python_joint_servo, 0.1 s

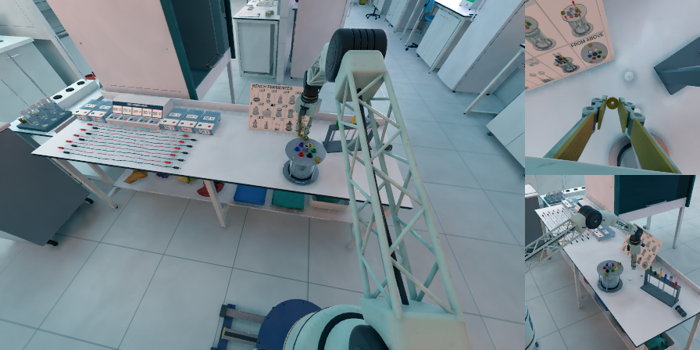R joints -8 68 59 0 52 34, 1050 150 91, 2 0 -100, -44 -90 -1, 29. Torso joints 241. Base. Camera 55 224 865, 62 11 -78, 18 -98 0
arm.servo_j([-0.145, 1.185, 1.021, 0.002, 0.916, 0.597])
arm.gripper.move(0.029)
torso.move(0.241)
base.move(0.000, 0.000, 0.000)

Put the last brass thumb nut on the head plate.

arm.servo_j([-0.150, 1.115, 1.071, 0.003, 0.955, 0.524])
arm.gripper.move(0.010)
